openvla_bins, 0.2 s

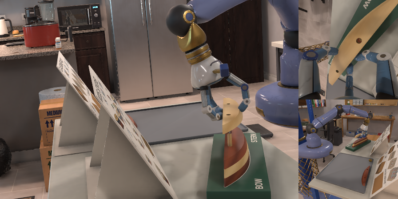R 189 37 1115, 45 88 14, -88 41 25, 38, tips 0 -35 139, 17 15 131, -17 15 131. Base. Camera 441, -9 -97 -22

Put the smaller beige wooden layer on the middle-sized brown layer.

128 132 128 128 128 128 42 128 128 128 128 128 128 128 128 128 128 128 128
